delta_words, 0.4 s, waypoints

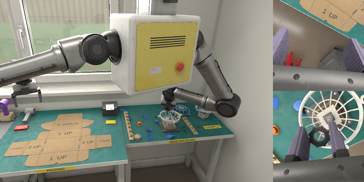R 230 609 1091, 8 90 44, 98 1 -21, 35. L -524 440 813, 0 100 0, 87 0 49, 94. Base. Camera 1540, 1 41 91, 100 -3 0

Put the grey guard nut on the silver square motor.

R right 26 down 38 away 13 tipaway 4 ccw 16 tipright 1 close 8 L right 0 B500500500
